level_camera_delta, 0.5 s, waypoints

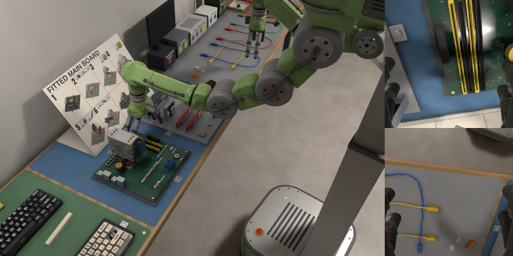R 262 772 1323, 1 100 0, -32 0 -95, 126, tips 18 -74 147, 18 74 147, -18 74 147, -18 -74 147. L -196 880 919, 0 100 0, -64 0 -77, 126, tips 18 73 147, 18 -74 147, -18 -74 146, -18 74 147. Base. Camera 930, -1 69 72, 100 2 0

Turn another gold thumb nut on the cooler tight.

R503498498500500500500 L526497508500500501500t501504498i500499500m500500500 B500500500
